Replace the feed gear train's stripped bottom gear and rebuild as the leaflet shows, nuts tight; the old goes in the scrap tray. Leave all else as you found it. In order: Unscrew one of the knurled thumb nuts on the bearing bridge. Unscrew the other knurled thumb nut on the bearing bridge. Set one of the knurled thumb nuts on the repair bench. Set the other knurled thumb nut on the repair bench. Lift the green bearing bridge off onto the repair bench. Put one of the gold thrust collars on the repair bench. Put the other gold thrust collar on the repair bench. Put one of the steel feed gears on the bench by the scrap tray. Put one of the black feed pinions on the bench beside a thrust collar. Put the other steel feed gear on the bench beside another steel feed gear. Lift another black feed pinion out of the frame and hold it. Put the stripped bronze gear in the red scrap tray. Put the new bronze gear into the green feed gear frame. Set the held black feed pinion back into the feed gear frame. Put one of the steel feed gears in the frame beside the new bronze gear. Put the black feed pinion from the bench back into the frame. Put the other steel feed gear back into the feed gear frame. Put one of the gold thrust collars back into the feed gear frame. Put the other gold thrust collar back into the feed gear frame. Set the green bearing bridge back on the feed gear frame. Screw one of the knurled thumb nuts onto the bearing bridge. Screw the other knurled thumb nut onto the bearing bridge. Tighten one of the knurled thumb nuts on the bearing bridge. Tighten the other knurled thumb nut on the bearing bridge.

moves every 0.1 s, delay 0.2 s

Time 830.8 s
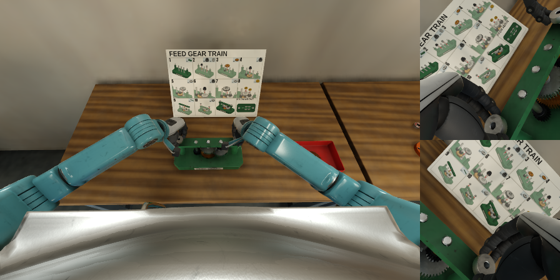C559 R525637335499600501510499600024t514526624i524565626m506565626e582600266 L472637334500600501449500414024t516475624i524436625m506435625e400589270

hold
R501501498t501511498i499493498m500493498 Lt498487497i500505499m500507498
R501500498t500504499i500498499m500497499 Lt500496499i500502499m500502499
Rt500499500i500501500m500501500 Lt500501500i500499500m500499500
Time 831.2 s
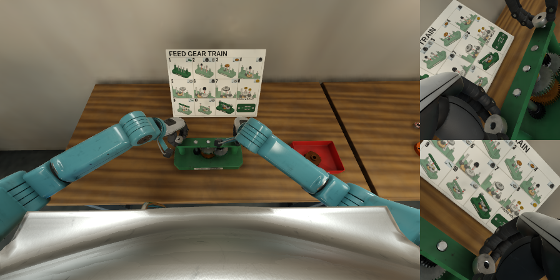C559 R525637335500600501511499599025t514526624i524565626m506565626e581600266 L471637334500600500448500415024t516475625i524436625m506435626e399589271

Ri500501500 Lt500501500i499499500
R501501500499500500500t500498500i499501500m500501500 L500501501t500502500i499498500m500499500
R501502506t500497500i499502500m500502500 L503501505t500502500i500498500m500498500
R501502512t500494500i499506500m500507499 L506501509t500505500i500494500m500494500
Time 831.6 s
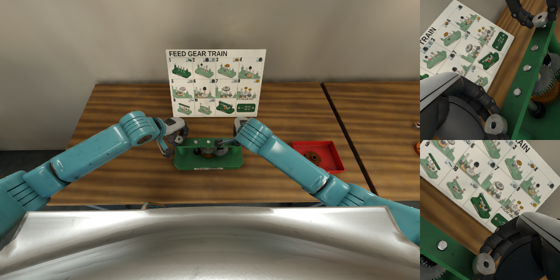C559 R525637334500600501511499599028t514525624i524568626m506568627e581600266 L471637334500600501448500415028t516477625i524434625m506433626e399589271

R496500513m500506499 L502500511t499503500
R492500511t501499500m500503499 L497500512t499499499
R492500512t503504500i501501500 L497501514500500500500t498495499i500498500
R495501514t504507500 L500501515t498492499
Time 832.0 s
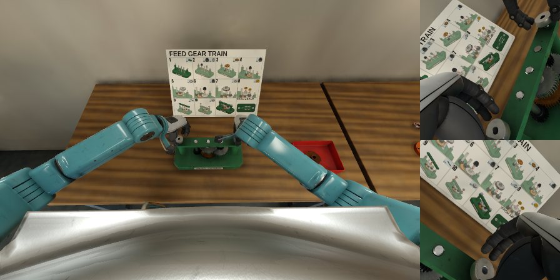C559 R525637338500600500511500599045t512514624i523573626m506573626e579600270 L472637338500600500448500415043t517487625i524429625m506428626e401589274

R500500515t503510499 L506500514t498489499
R506500514t501512499i500499499m501500500 L511500511t501487499
R511500511t498514499 L516500505t504486499
R516500507t494513499 L517499499t507486499
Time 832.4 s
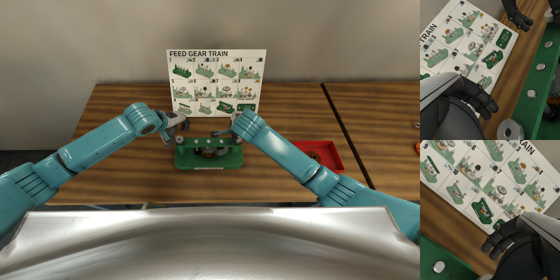C559 R523637343500600500511500599047t520512625i524573626m506573625e577599272 L472638343499600500448499415046t510488624i524427625m506427626e404588277

R518501501t491510499e514496499 L517499493t511489500
R518501495t489504499 L515500488t513495501
R513502489t488497500 L509502484t512502502
R506502486t490491501 L500502484t508508502
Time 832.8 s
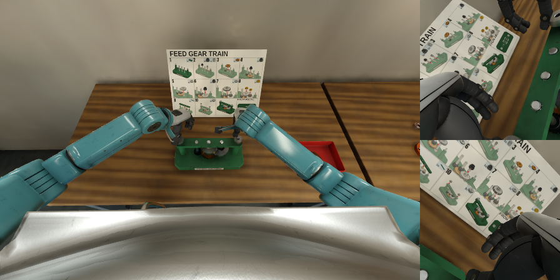C559 R528637344500600500512500599027t521531623i524572625m507573625e581598271 L477637342500600500447500415027t511469622i524427625m506427626e407590277

R498502485t494488502 L493501487t504509502
R494502487t498486502 L490501491t500510501
R490501490t502487502 L488501496t496510501
R487501494t505489501 L487500501t494508500
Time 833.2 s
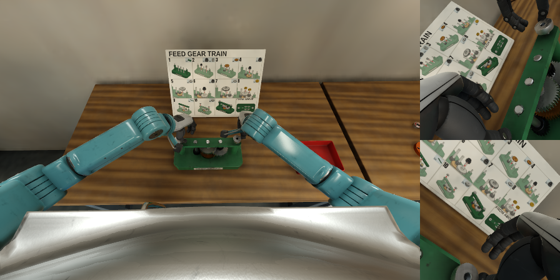C559 R529637340500600500511500599031t508527623i524572625m507573625e583599269 L477638337500600500448500415031t523474624i524427625m506427626e404590274

R485500500t508493501 L487500506t493507500
R486500505t509497501 L488500511t491504500
R490500509t509502501 L494500515t490500500
R494500512t507505500 L500500515t491495500
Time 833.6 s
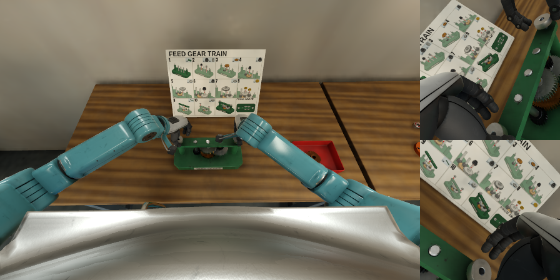C559 R525638339500600500511500599046t510511624i524572625m507573625e579600270 L472638338500600500448500415044t522486624i524427625m506427626e401589273

R501500513t504508500 L506499513t494491500
R506500513t501510499 L511499510t498488499
R510500510t498512499 L514499506t501487499
R514500507t495513499 L517499501t506487499
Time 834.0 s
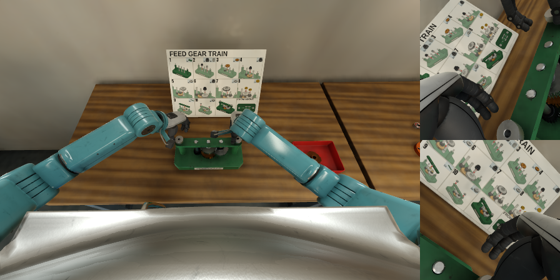C559 R523638343500600500511500599047t522511625i524572625m507573625e578599272 L473638343499600500448499415046t507488624i524427625m506427626e404589276

R517500502t493511499 L517499495t510488500
R519501496 L516499489t513492501
R515502489t489500500 L511500484t515497501
R508503484t486494501 L504501482t515505502
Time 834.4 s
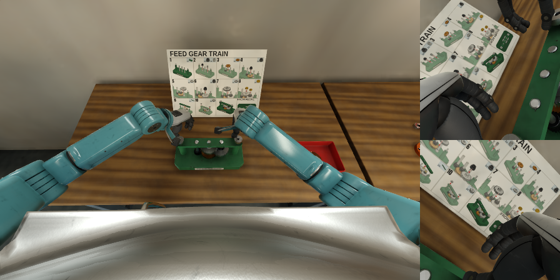C559 R527637345500600500512500599031t525527623i524572625m507573625e581598271 L476638343499600501447500415031t505473622i524427625m506427626e407590276

R500503483t488488502 L495503485t510510502
R494503485t492484503 L489503489t505512502
R489502489t498484502 L487501496t500512502
R487502493t503487502 L487500501t496510502
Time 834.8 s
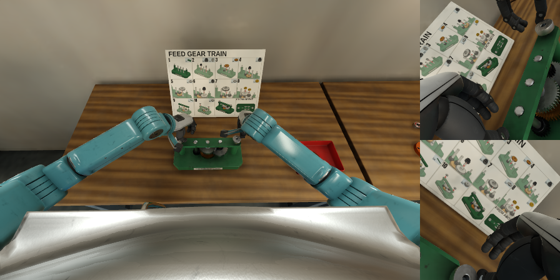C559 R529638340500600500511500599031t507527623i524572625m507573625e582599268 L476638337500600500448500415031t524474623i524427625m506427626e404591273

R486501499t507491501 L488500506t495508501
R486500504t509496501e491499508 L489501510t493506501
R490500509t509501501 L494500513t492501500
R494500512t508505500 L500500515t491496500
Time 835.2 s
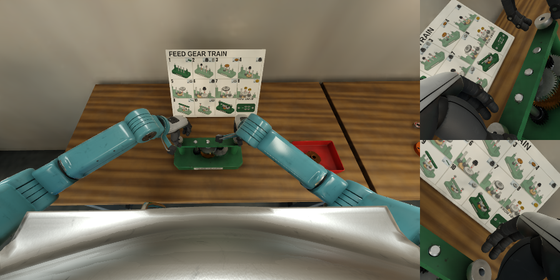C559 R524638339500600500511500599048t509510624i524572625m507573625e579600270 L472638338500600500448500415045t524488625i524427625m506427626e401589273

R501500513t506508500 L506500514t490491499
R506500513t503511500 L510499512t492486499
R510500511t500513499 L514499507t497483498
R515501507t496514499 L517499502t503483499
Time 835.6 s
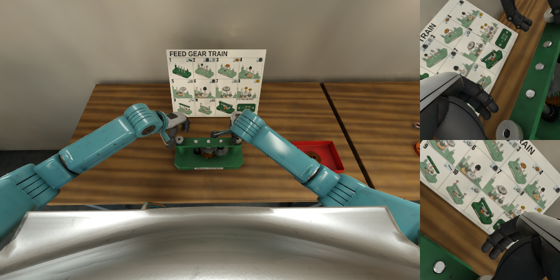C559 R523638343500600500511500599049t520509625i524572625m507573625e578599273 L472639342499600500448499415051t511493625i524427625m506427626e404589276

R518501502t493513499 L517499495t508485499
R518501496t491509499 L516499489t512489500
R516502490t489502500 L512500484t514494500
R510503484t486495500 L505501482t514503502
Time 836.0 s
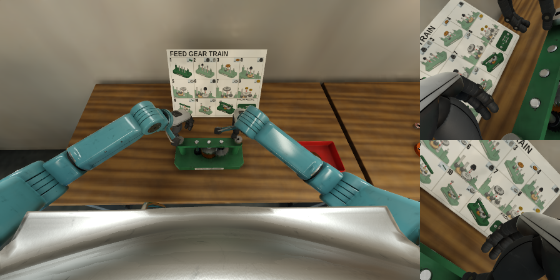C559 R528637344500600501512499599029t525529623i524572625m507573625e581598271 L477638342500600501447500415027t505470621i524427625m506427626e407590276

R502504483t487490501 L496502485t511509503
R494503484t491485502 L490503489t507513503
R489502488t497484503 L487503495t502515503e488495496
R486502493t502485502 L485502500t497515502e488494498
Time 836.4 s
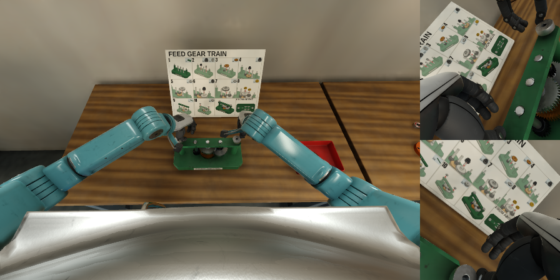C559 R529638340500600500511500599030t507528622i524572625m507573625e582599268 L476638337500600500447500415027t523469622i524427625m506427626e404591273

R485501499t506490502 L487500505t495512502
R487500504t509495501 L489500510t493508501
R491500509t509500501 L494500514t492503500
R495500512t508504500 L500500515t491498500
